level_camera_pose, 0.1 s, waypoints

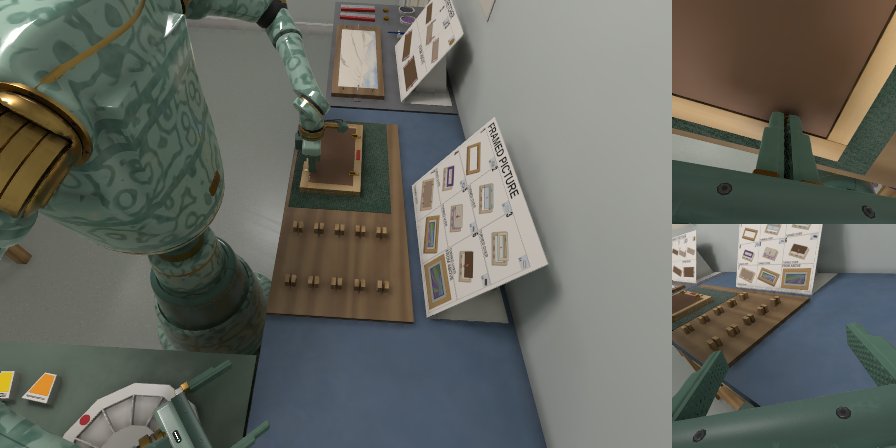R -128 661 134, 76 18 62, 63 -1 -78, 110. L -38 747 773, 0 100 0, 2 0 -100, 3. Base. Camera 799, 3 80 60, 100 -4 0
R468665284576518562563499422110 L490687443500600500502500400003 B500500500

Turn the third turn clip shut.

L490687443500600500494500400024 B500499500
